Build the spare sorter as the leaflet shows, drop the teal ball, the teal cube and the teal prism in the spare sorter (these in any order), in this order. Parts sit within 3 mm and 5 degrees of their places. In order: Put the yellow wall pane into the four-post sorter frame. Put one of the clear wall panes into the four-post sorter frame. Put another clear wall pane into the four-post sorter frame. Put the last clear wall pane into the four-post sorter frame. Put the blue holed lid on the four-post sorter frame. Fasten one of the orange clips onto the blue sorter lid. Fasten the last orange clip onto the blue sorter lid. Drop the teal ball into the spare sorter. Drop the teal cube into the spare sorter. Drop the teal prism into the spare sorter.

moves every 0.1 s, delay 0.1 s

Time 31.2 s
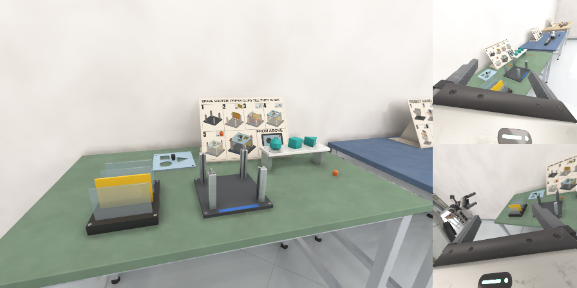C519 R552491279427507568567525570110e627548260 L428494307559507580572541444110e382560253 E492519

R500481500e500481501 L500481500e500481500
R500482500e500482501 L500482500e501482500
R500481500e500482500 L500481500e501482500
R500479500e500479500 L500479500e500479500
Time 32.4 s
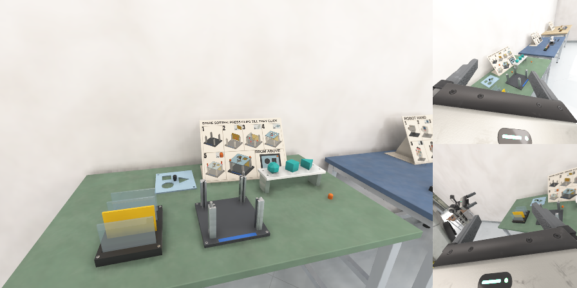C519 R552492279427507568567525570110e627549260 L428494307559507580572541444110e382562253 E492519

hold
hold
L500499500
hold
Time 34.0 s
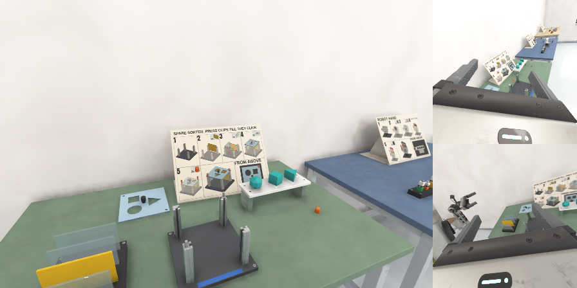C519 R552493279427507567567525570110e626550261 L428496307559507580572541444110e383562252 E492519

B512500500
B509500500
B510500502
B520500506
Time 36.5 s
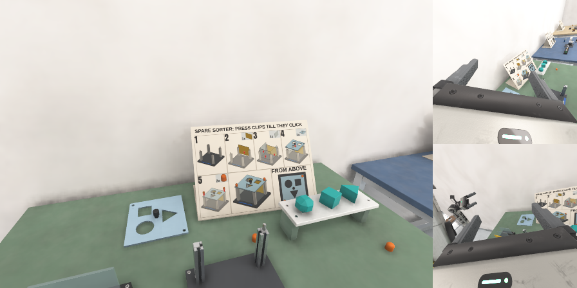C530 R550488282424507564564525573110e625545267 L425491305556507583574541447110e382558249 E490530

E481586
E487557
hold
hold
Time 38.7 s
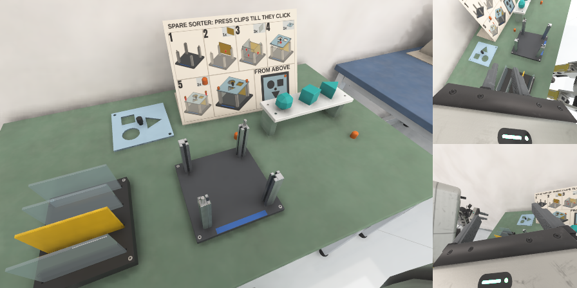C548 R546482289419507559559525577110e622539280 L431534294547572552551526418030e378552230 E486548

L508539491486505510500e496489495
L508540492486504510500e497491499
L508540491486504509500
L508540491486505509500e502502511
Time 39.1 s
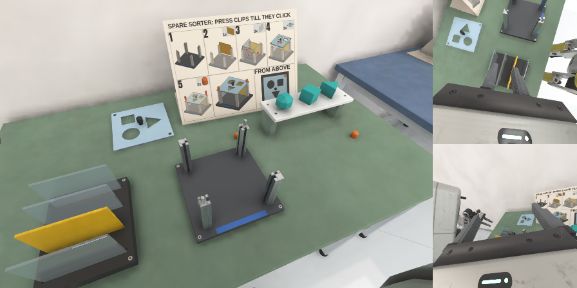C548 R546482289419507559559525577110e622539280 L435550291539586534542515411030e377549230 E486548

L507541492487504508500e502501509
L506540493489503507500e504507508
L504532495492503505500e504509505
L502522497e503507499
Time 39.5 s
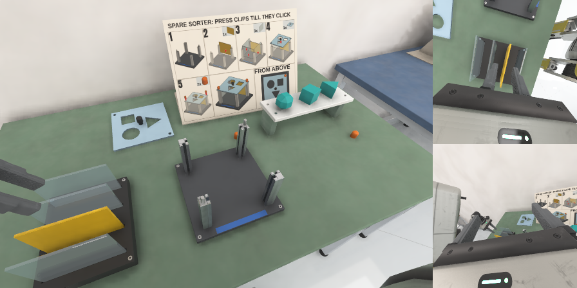C548 R546482289419507559559525577110e622539280 L438568287530595513536502407030e378551234 E486548

L500511499499500501500e501504498
hold
hold
hold
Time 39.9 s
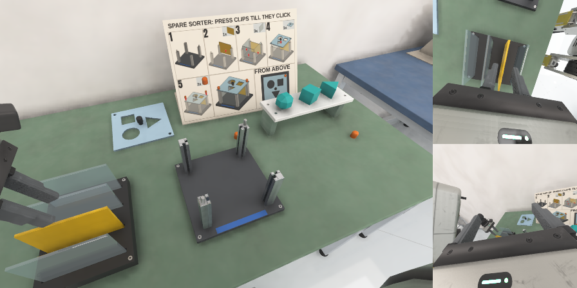C548 R546482289419507559559525577110e622539280 L438574286527596509534499406030e378553234 E486548

hold
L499507499
L497515498501499500500
L498521498
L499524500
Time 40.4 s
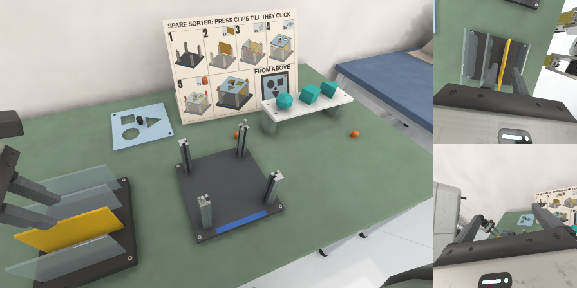C548 R546482289419507559559525577110e622539280 L437578286527596511535500406030e378553229 E486548

L500526501
L500525500
L500520500
L500515500
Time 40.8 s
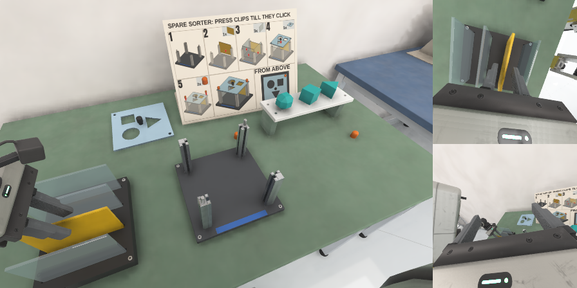C548 R546482289419507559559525577110e622539280 L438589286528596510535500406030e379555225 E486548

L500508500
hold
hold
L500500500500500500470
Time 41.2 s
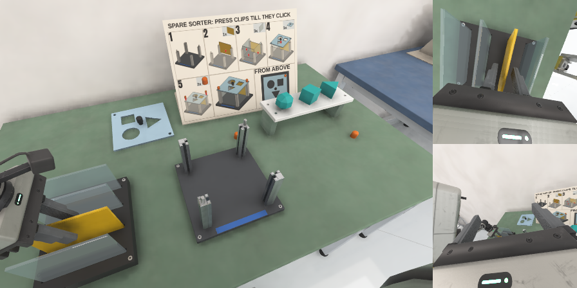C548 R546482289419507559559525577110e622539280 L437592286527596511535500406030e379556225 E486548

hold
hold
hold
L500498500
L500491500
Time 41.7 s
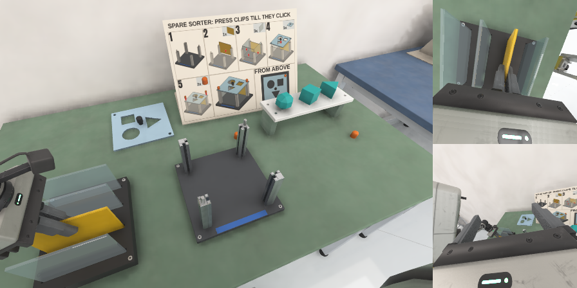C548 R546482289419507559559525577110e622539280 L437592286527596511535500406005e379556225 E486548

L500482500
L500475500
L500474500
L500483500
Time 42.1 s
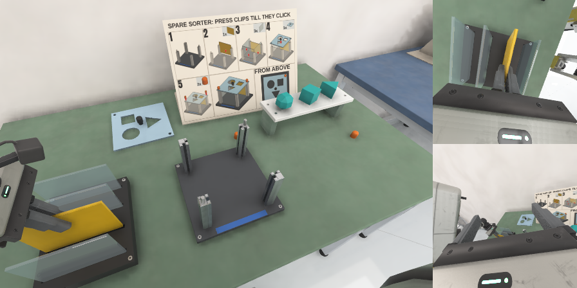C548 R546482289419507559559525577110e622539280 L437584286527596511535500406005e378553228 E486548

hold
hold
hold
hold
L506492505
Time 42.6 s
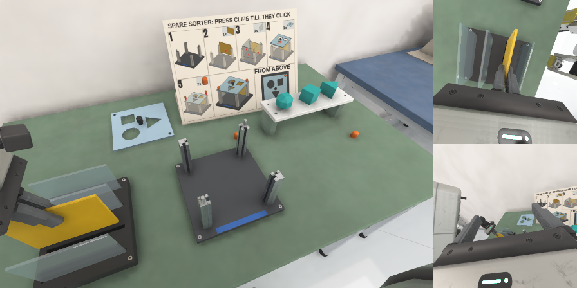C548 R546482289419507559559525577110e622539280 L437581286527596511535500406005e378553229 E486548

L513484511
L521476517e511503544
L527470521e511488551
L531469524e511474552
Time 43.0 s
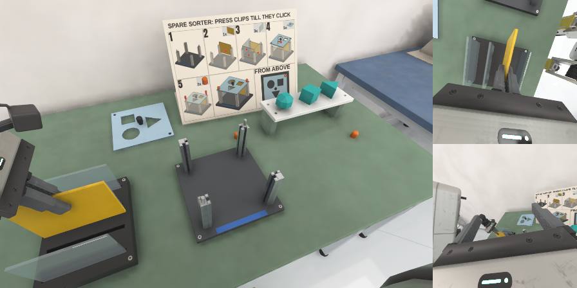C548 R546482289419507559559525577110e622539280 L443575290527596511535500406005e381555240 E486548

L534470526e513469549
L536474528e521473548
L537480529e526476544
L539486531e529478540
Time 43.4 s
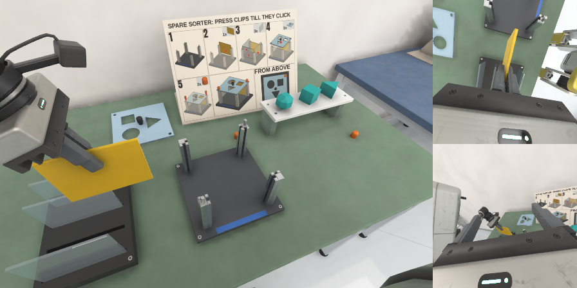C548 R546482289420507559559525577110e622539280 L458562302527596510535500406005e388543263 E486548

L540490532e532485536
L540494533e536490533
L540497533
L541498533
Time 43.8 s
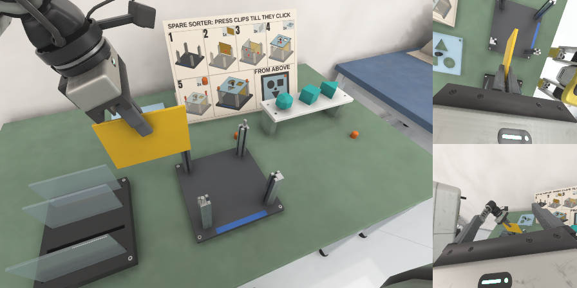C548 R546482289420507559559525577110e622539280 L477558317527596510535500406005e407535283 E486548

L541499533
L539500531
L535501529
L527503522
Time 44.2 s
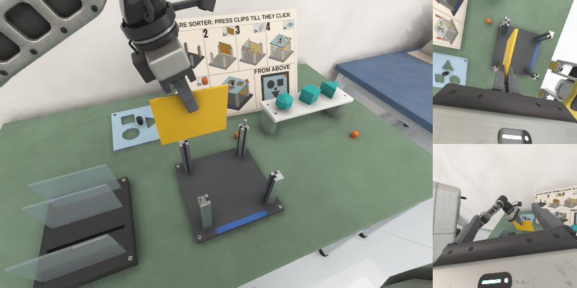C548 R546482289420507559559525577110e622539280 L495557331527596510535500406005e425531292 E486548

L517506514
L507504507
L502501502500501499500
hold
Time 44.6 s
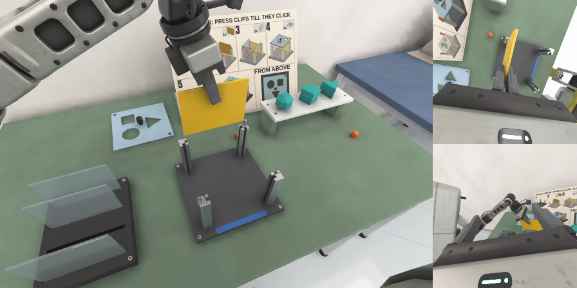C548 R546482289419507559559525577110e622539280 L501559336527596511535500406005e430531293 E486548

hold
hold
L499504500
L499509499499499500500
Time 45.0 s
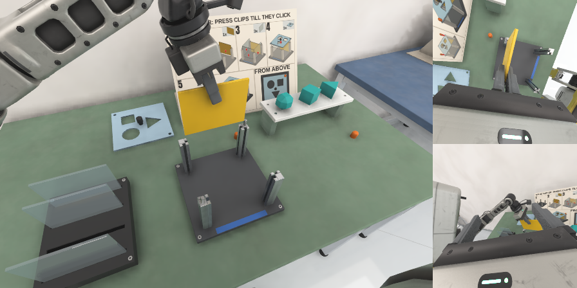C548 R546482289419507559559525577110e622539280 L501560337528596510534500406005e430531293 E486548

L499511499
L500511500500500500500
L500512500
L500515500
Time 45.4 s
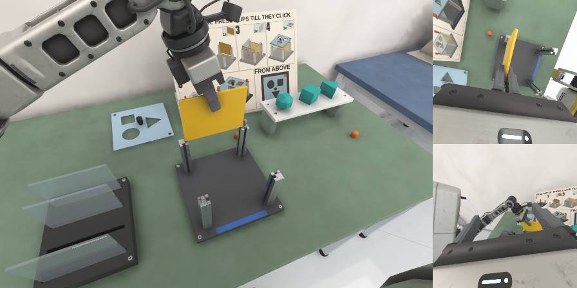C548 R546482289419507559559525577110e622539280 L501564336527596510535499406005e429534293 E486548

L500522500
L500529500
L500533500
L500533500
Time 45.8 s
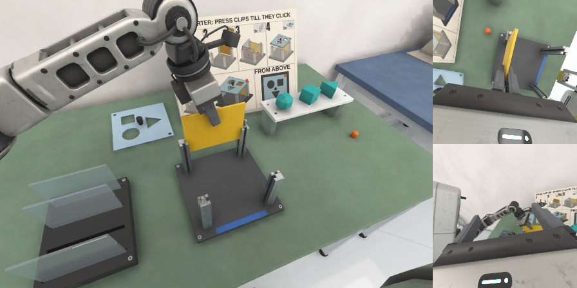C548 R546482289419507559559525577110e622539280 L501577336527596510535500406005e428541292 E486548

L500532500
L500529500
L500521500
L500514500
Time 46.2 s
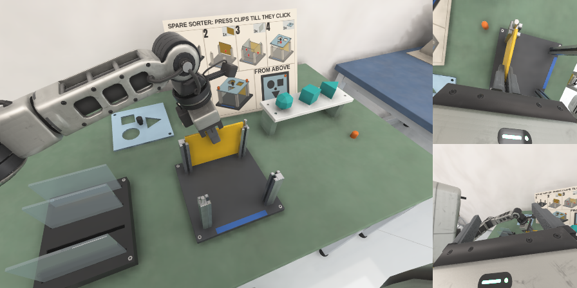C548 R546482289419507559559525577110e622539280 L501589336528596510535499406005e428547290 E486548

L500507499
hold
hold
L500501500500500500521
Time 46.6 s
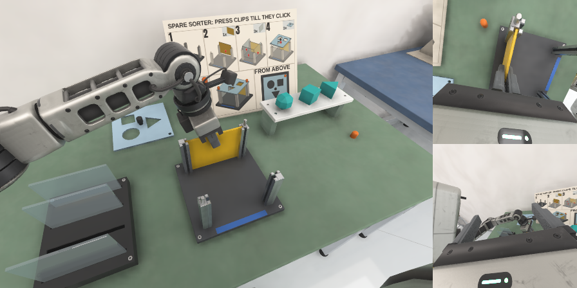C548 R546482289419507559559525577110e622539280 L501591336527596510535500406005e428548290 E486548

hold
L500500500
hold
hold
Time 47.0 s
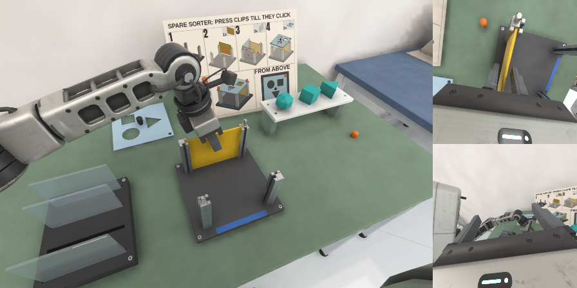C548 R546482289419507559559525577110e622539280 L501591336527596510535500406026e428548290 E486548

hold
L500489500500500500505
L500479500
L499473500
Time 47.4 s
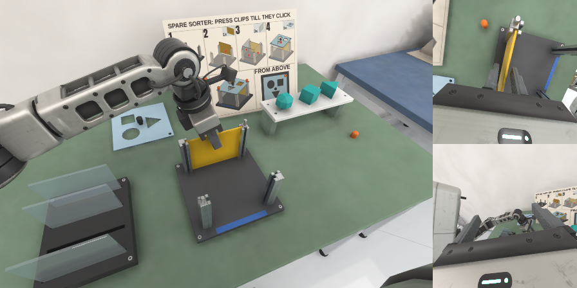C548 R546482289419507559559525577110e622539280 L501587336527596510535500406031e427545290 E486548

L497474499
L487479495
L476487490
L464493486e468504487
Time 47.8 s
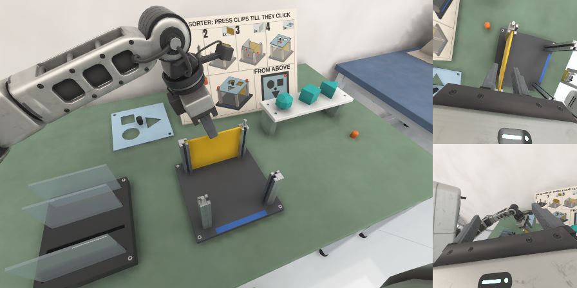C548 R546482289419507559558525577110e622539280 L495578334527596510535500406031e422541290 E486548

L456496484
L452499482
L452501482
L452502482
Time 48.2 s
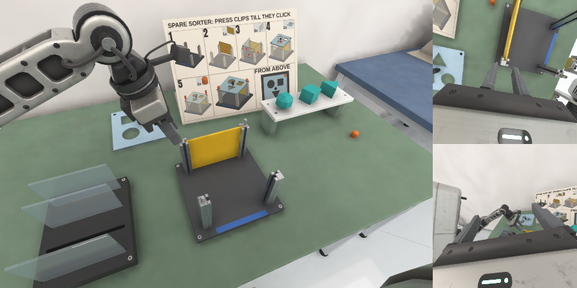C548 R546482289419507559558525577110e622539280 L478576327528596510535500406031e409543283 E486548

L452502482
L452503482
L453503483
L453503483
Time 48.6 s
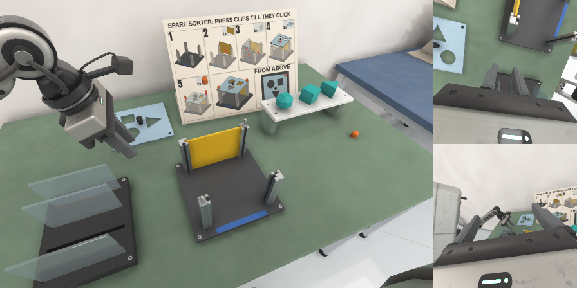C548 R546482289419507559558525577110e622539280 L454577318528596510535500406031e389544264 E486548

L453503482
L454503483
L458504485
L469508489
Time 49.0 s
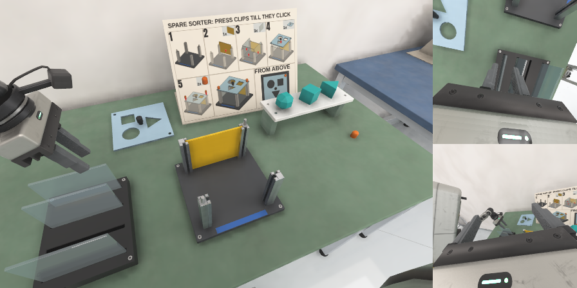C548 R546482289419507559558525577110e622539280 L434579311528596510535500406031e379542247 E486548

L480512493
L490519496
L497525499
L500525500
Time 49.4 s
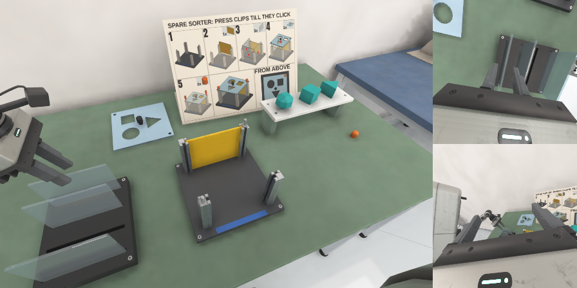C548 R546482289419507559558525577110e622539280 L428585309528596510535499406031e377542242 E486548

L501520500
L500511500
hold
hold
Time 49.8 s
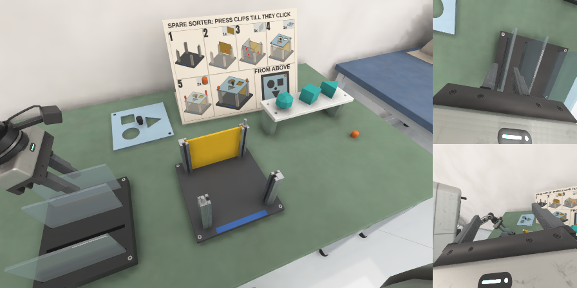C548 R546482289419507559559525577110e622539280 L428592309528596510535499406031e378545241 E486548

L500500500
hold
hold
L500500500500500500470
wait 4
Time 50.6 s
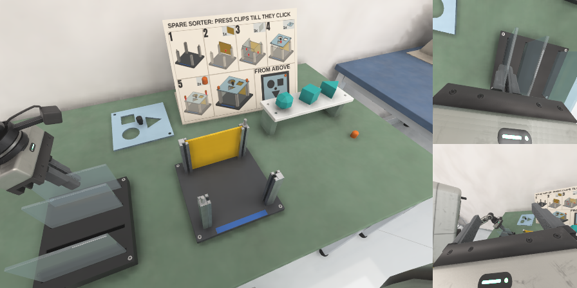C548 R546482289419507559559525577110e622539280 L428592309528596510535500406005e378545241 E486548

hold
L500495500
L500486500
L500478500
L500473500
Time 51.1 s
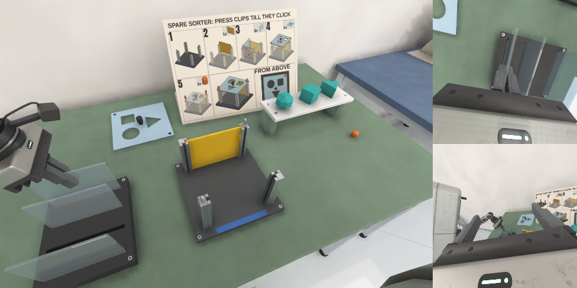C548 R546482289419507559559525577110e622539280 L428590309528596510535500406005e378544241 E486548

L500477500
L501489500
hold
hold
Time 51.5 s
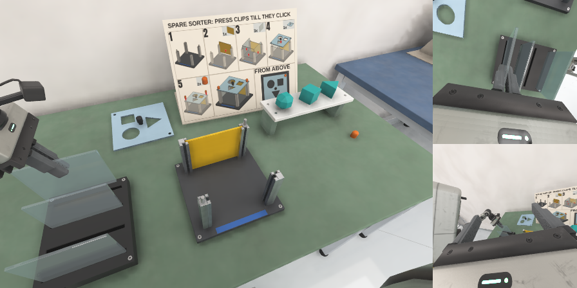C548 R546482289419507559559525577110e622539280 L428581309527596510535500406005e378542242 E486548

hold
hold
L504491501501497500500
L509480502501494500500
L515470502500490500500
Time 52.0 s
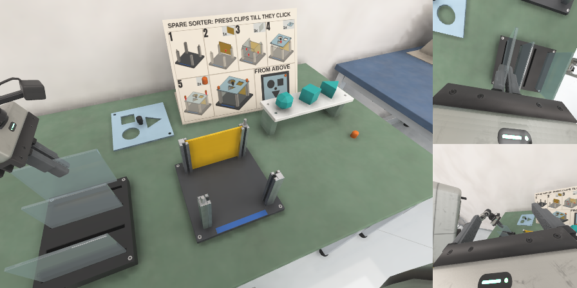C548 R546482289419507559559525577110e622539280 L429580309527596511537500407005e378541243 E486548

L521466502499486500500
L523467502500483500500
L524472502500483500500
L524478502500483500500
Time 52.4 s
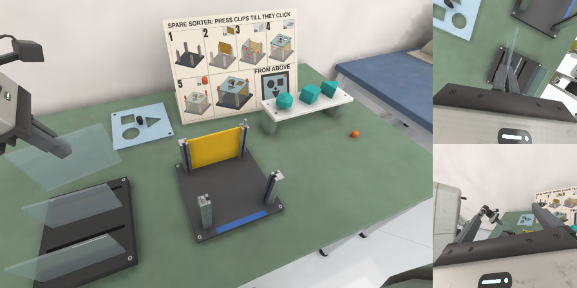C548 R546482289419507559559525577110e622539280 L439564310524596517558500418005e381537252 E486548

L524483503500482500500
L524488502500482499500e510490520
L524492502500483499500
L524494502500483500500
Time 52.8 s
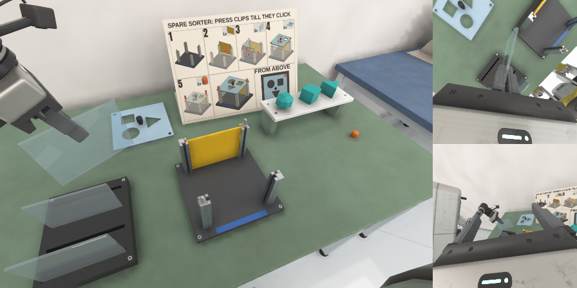C548 R546482289419507559559525577110e622539279 L448557311519596522575500434005e384534260 E486548

L524496501500483500500
L523498501500482500500
L523499501500482499500
L524500500500483499500e518488519
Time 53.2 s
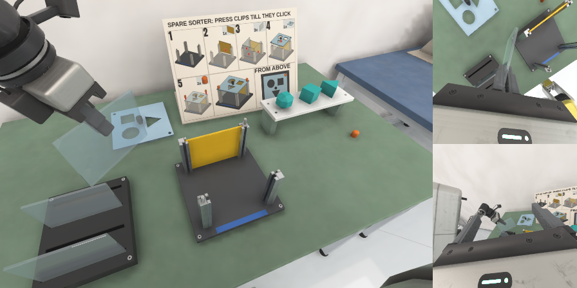C548 R546482289419507559559525577110e622538279 L459555312513596526590500456005e391530270 E486548

L524501500500483500500e519482518
L523501500501482500500e520485518
L523501500500482500500e522486518
L523501500500483500500e525482517
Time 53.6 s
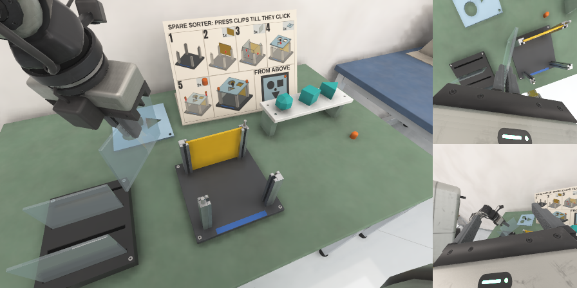C548 R546483289419507559559525577110e621539280 L469557312505595529598500482005e400526278 E486548

L524501500500483500500e525483516
L524501500500483499500e526483514
L523501500500483499500e527482512
L521502500500483500500e527486511
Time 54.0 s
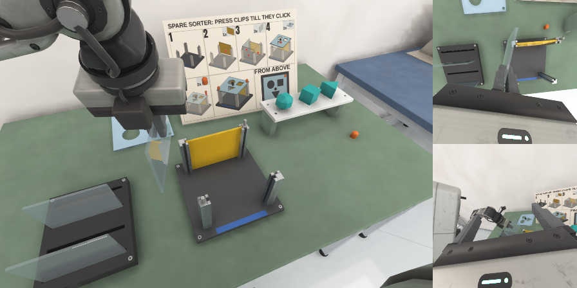C548 R546482289419507559559525577110e622539280 L480557312497595530600500509005e411518285 E486548

L520502500500485500500e526487509
L516503499500489500500e520488506
L510503499500492500500e513490503
L505503500e506495501
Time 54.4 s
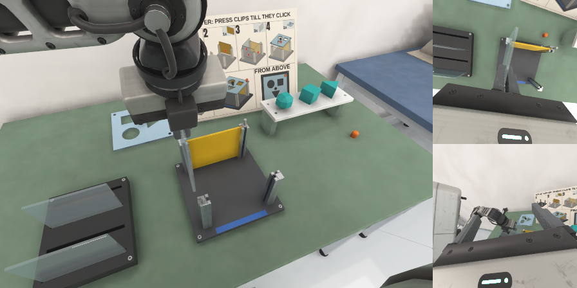C548 R546482289419507559559525577110e622539280 L489559312490596528595500532005e423511289 E486548

hold
hold
hold
hold
L500504500500499500500
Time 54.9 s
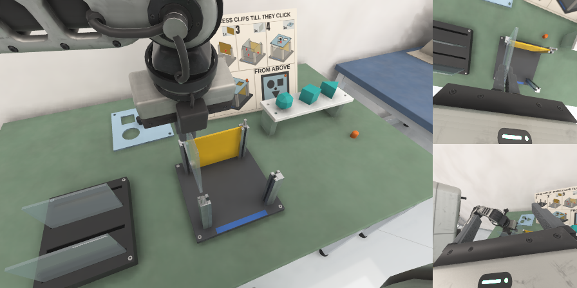C548 R546482289419507559559525577110e622539280 L490559312490596528594500534005e423510289 E486548

L500508501
L501510501500499499500
L501510500
L500512500
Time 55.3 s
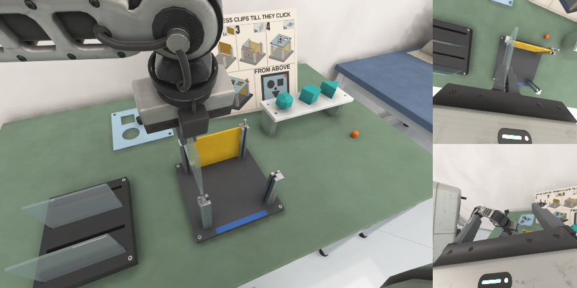C548 R546482289419507559559525577110e622539280 L490562312490596528594500535005e423512290 E486548

L499515500
L500523500
L500530500
L500533500
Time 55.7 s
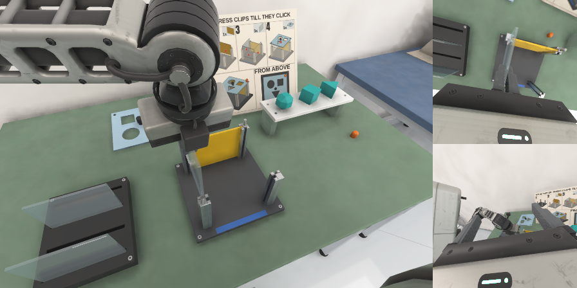C548 R546482289419507559559525577110e622539280 L490570312490596527593499535005e423516291 E486548

L500532500
L500531500
L500528500
L500521500
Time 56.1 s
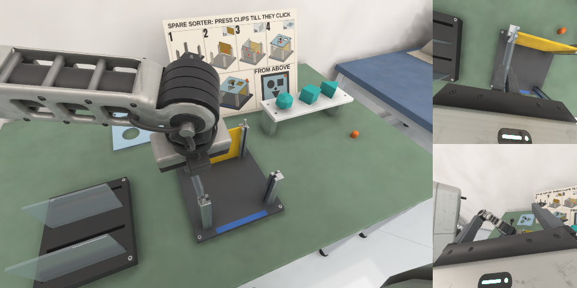C548 R546482289419507559559525577110e622539280 L490584312490596528594499535005e424524292 E486548

L500514500
L500507500
hold
hold
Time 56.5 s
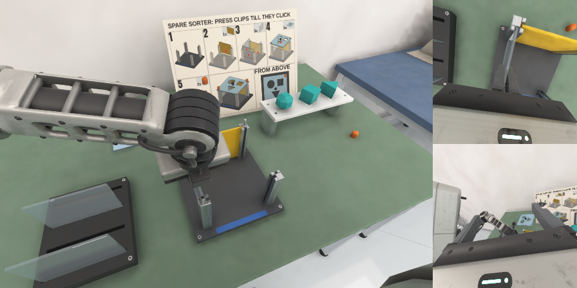C548 R546482289419507559559525577110e622539280 L490591312490596528594499535005e424528292 E486548

L500500500500500500521
hold
hold
hold
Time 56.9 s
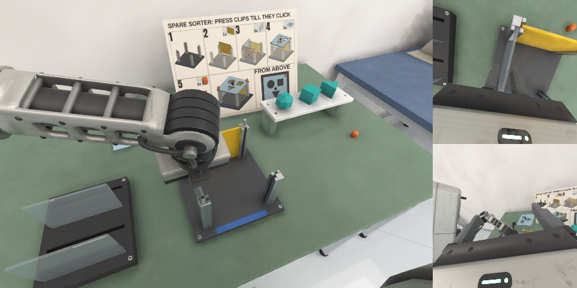C548 R546482289419507559559525577110e622539280 L490591312490596528594499535026e424528292 E486548

hold
hold
L500490500499500500505
L499478500
